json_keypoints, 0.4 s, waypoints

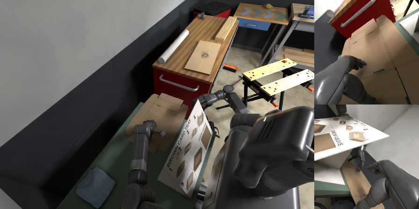R 223 -496 896, 53 40 -75, 42 64 64, 96, tips 15 -12 123, 21 106 124, 4 106 125, -13 107 122, -28 104 102. L 439 -234 824, 0 -1 -100, -24 97 -1, 96, tips 15 12 123, 21 -104 125, 4 -106 125, -12 -106 122, -28 -105 102. Base. Camera 167 184 1689, 31 -57 -76, -89 -46 -2
{"right": {"points": [159.8, -544.0, 985.6, 198.6, -532.8, 858.6, 247.1, -458.2, 933.0], "thumb": [15.0, -12.1, 123.0], "index": [21.1, 105.7, 124.2], "middle": [4.0, 106.3, 125.3], "ring": [-12.5, 106.7, 121.6], "little": [-28.2, 104.4, 102.2]}, "left": {"points": [439.2, -232.4, 944.1, 425.4, -177.7, 823.4, 453.2, -290.3, 824.9], "thumb": [14.7, 11.7, 123.1], "index": [21.1, -104.2, 124.7], "middle": [3.8, -106.1, 125.3], "ring": [-12.5, -106.5, 121.8], "little": [-28.3, -104.5, 102.1]}, "base": [0.0, 0.0, 0.000]}

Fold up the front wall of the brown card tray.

{"right": {"points": [181.3, -501.5, 914.2, 249.3, -491.5, 800.0, 274.3, -412.0, 880.7], "thumb": [14.9, -12.0, 123.1], "index": [21.1, 105.6, 124.3], "ring": [-12.6, 106.7, 121.6]}, "left": {"points": [439.1, -232.4, 944.2, 425.4, -177.5, 823.5, 453.1, -290.2, 824.9], "thumb": [14.7, 12.0, 123.5], "index": [21.1, -106.3, 124.5], "middle": [3.9, -105.8, 125.3], "ring": [-12.4, -106.3, 121.8], "little": [-27.8, -105.0, 101.7]}}
